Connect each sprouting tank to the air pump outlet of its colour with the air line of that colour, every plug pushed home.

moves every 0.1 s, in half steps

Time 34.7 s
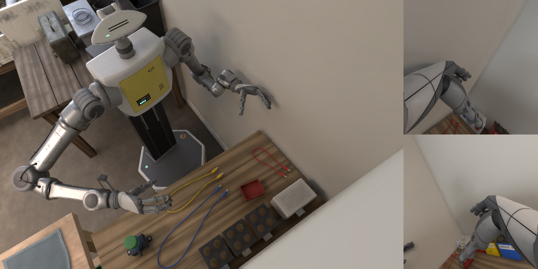C560 R445708319582528550557460428104t509490633i525612635m507613635r489613631e308718337 L540721411508518402406535499104t509510633i525388635m507387635r489387631e475774519

R500498503 L500498503
Li499500500m500502500
Li497500500m499521498r499511501
Li494500500m498547484r499545493
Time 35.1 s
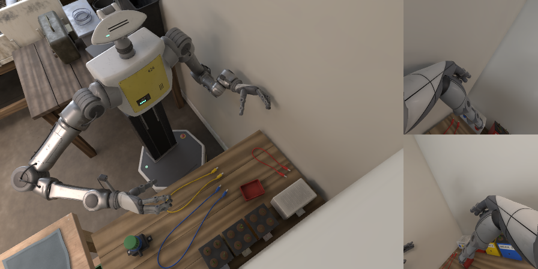C560 R445708319582528550557460428104t509490633i525612635m507613635r489613631e308718337 L540721411507518402406535499100t509510633i523387635m506400635r488394632e475774519

Li493500500m500558458r500563468
Lm501542454r501554444
Li497500500m502518466r502525449
hold
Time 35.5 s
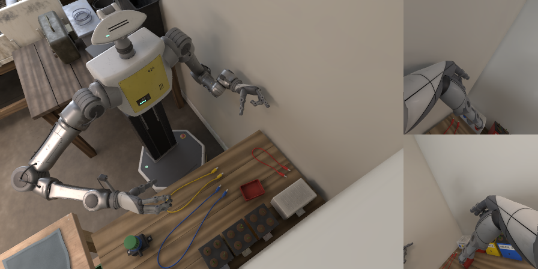C560 R445708319582528550557460428104t509490633i525612635m507613635r489613631e308718337 L540721411508518402406535499074t509510633i517388634m506452586r489457576e475774519

Lm500502493
Lt501498501i500503501m500500495r500500498
L506504495502498501500t501494501i500507501
L517514480505494503500t501491501i500510501
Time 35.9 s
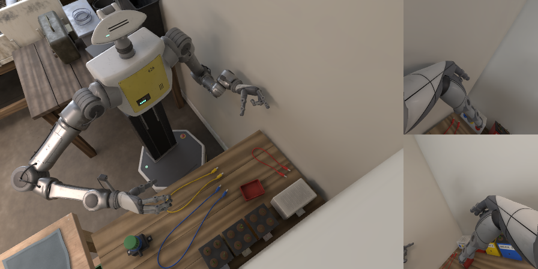C560 R445708319582528550557460428104t509490633i525612635m507613635r489613631e308718337 L541722410508519402406535499068t509507634i516394636m506453580r489456572e476774519

L528522464511492505500t502490500i500510500
L538528451516488509500t501493500i500510500
L541530443521486512500i500510497
L539530442524486515500t501498498i500511493e560500420
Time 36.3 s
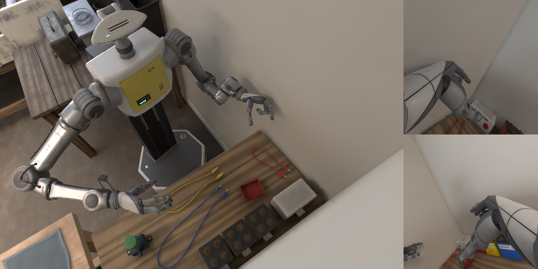C560 R445708319582528550557460428104t509490633i525612635m507613635r489613631e308718337 L549728398515532406404528495052t511498634i516408634m507453580r489456572e482777505

L539530442527486517500t501495499i500510490e568492418
L538530443531486519500t502491496i500510491e567486415
L534530446531486522500t502490493i500509495e563482412
L530532448531486522500t503490490i501510498e557478413
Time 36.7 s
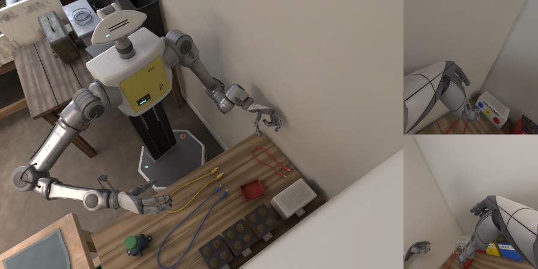C560 R445708319582528550557460428104t509490633i525612635m507613635r489613631e308718337 L556736387517552417402516490034t513487629i517420624m507453580r489456572e495774488

L529534449531486522500t503490492i501506500
L529536449529486521500t502490495i501505500
L526540450529486518500t501491498i500504500
L524546449529482518500t501493500
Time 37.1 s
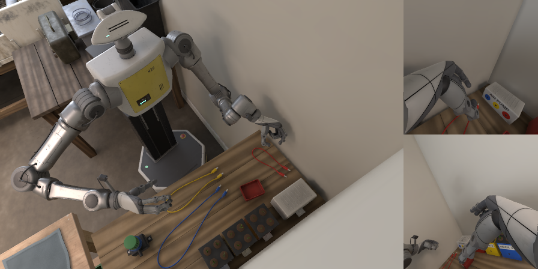C560 R445708319582528550557460428104t509490633i525612635m507613635r489613631e308718337 L562744377516569430402506483021t515477622i518427624m507453580r489456572e503770470

L520554451521478512500t501495500e509480428
L515560454510474507500t499503500i500502499r500500499e489492446
L511566461498470499500t500498499i501507498m500500499r500500498e485500470
L507568466491468491500t500498500i500501500m500500501r501500500e488504486
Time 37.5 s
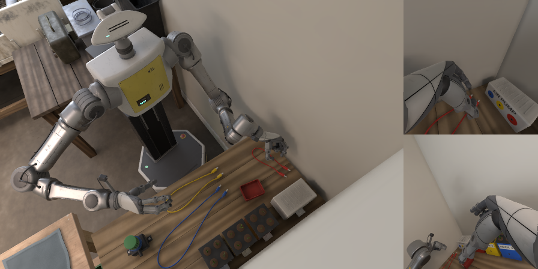C560 R445708318582528550557460428104t509490633i525612635m507613635r489613631e308718337 L566759366526575440407502463016t516474622i518431623m507453579r489456571e503767458

L502570472494468488500t500496500i500502500m500500501e496500488
L499568477501466488500t501492498i501505498m500500498r500500498e501492474
L497564480511468495500t500499500i500498500m500500501r499500500e507482459
L498560486518470503500m500500501e510474448
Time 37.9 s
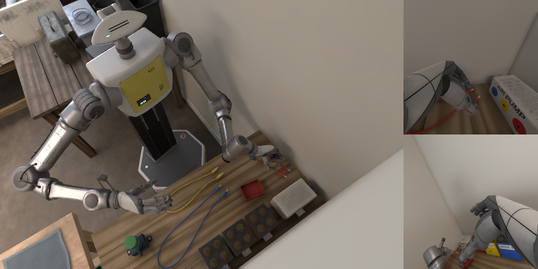C560 R445708319582528550557460428104t509490633i525612635m507613635r489613631e308718337 L566773361544575451419510442010t517469621i518432623m507453580r489456570e503766453

L500548493521474508500r500500501e505472442
R499498504 L501536496519480511500
L501524498516486512500
L502516501512492511500
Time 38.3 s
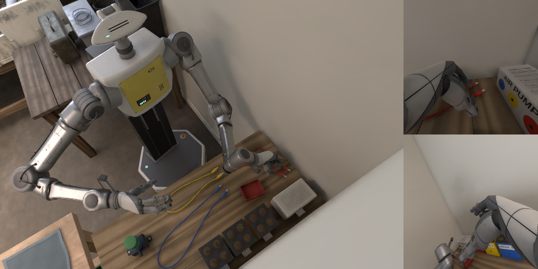C560 R445708319582528550557460428104t509490633i525612635m507613635r489613631e308718337 L567781361544583467427513433014t516471622i518429623m507453581r489456571e502761443

L502506501507496507500
hold
L500498503
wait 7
L501496506
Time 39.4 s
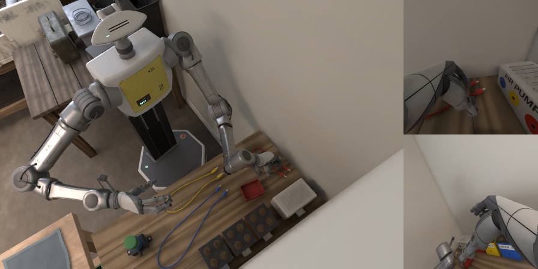C560 R445708319582527550557460428104t509490633i525612635m507613635r489613631e308718337 L567782361543585470427512432014t516471622i518429623m507453581r489456571e502760441

hold
hold
L503500502
L514506500
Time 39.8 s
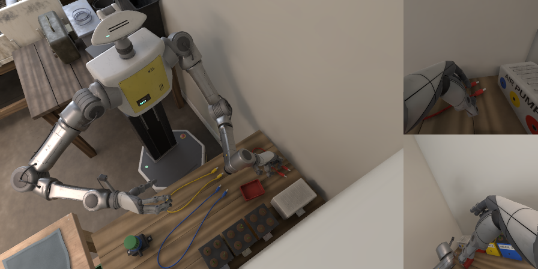C560 R445708319582527550557460428104t509490633i525612635m507613635r489613631e308718337 L567782361543585470427512432014t516471622i518429623m507453581r489456571e502760441

L526514499t500499500i500501500
L533522499
L532528500t501493499i501506498m500500498r500500499
L526528501t500499500i500501500m500500499r500500501
